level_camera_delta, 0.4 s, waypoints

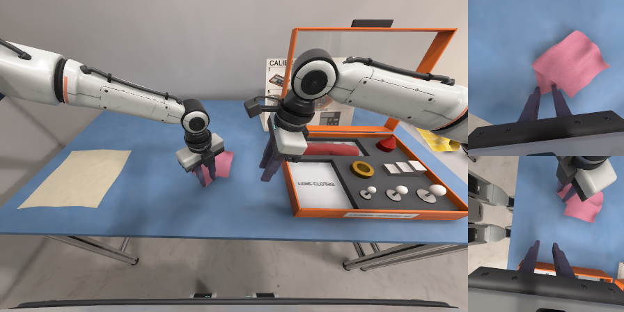R 88 353 262, -14 99 0, 2 0 100, 34. L -92 462 306, 0 100 0, 76 0 64, 30. Base. Head 0 48. Camera 476, 0 74 67, 100 0 0

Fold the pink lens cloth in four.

R500500500 L500501500500500500495 B500500500
